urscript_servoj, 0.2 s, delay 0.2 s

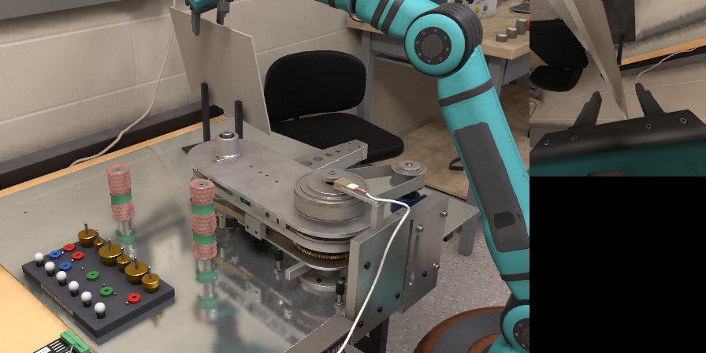R joints 43 23 59 -22 75 21, 664 -671 383, 4 -53 -85, 89 41 -21, 60. Base. Camera 778 882 730, -15 -88 -45, -99 16 0
servoj([0.7500, 0.3957, 1.0255, -0.3783, 1.3010, 0.3588])
rq_move(115)
set_base([0.000, 0.000, 0.0000])

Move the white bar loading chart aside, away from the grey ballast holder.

servoj([0.7538, 0.3987, 1.0346, -0.3781, 1.2870, 0.3600])
set_base([0.000, 0.000, 0.0004])
